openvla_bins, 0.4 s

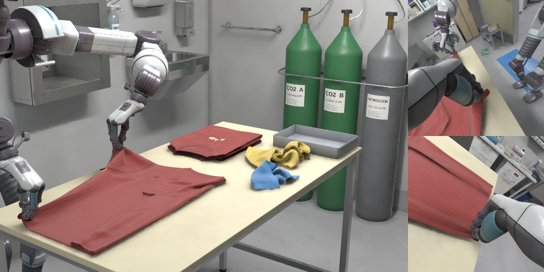R -520 224 1730, -11 92 36, 80 30 -52, 0, tips 18 47 153, 30 61 154, 5 64 154. L -318 28 2157, -10 93 35, 59 -23 77, 0, tips 22 -47 154, 35 -62 155, 6 -61 154. Base. Camera 764, 0 -96 -29

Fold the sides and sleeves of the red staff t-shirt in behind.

135 122 121 138 124 140 0 128 128 128 128 128 128 128 128 128 151 108 104 135 125 137 1 128 128 128 128 128 128 128 128 128 128 128 128
